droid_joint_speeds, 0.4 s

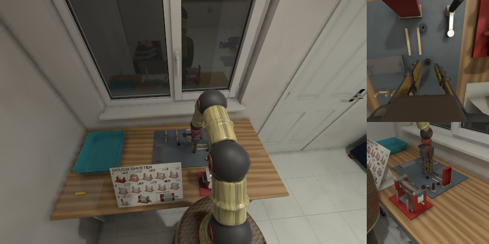R joints 22 40 35 81 0 25 92, 576 -217 84, 0 0 -100, -91 41 0, 38. Torso joints 379. Base. Camera 52 153 1089, 60 -31 -74, -46 -89 0

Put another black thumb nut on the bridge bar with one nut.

[0.00, 0.05, 0.00, -0.04, 0.00, -0.01, -0.01, 0.71, 0.000, 0.000, 0.000, 0.000]
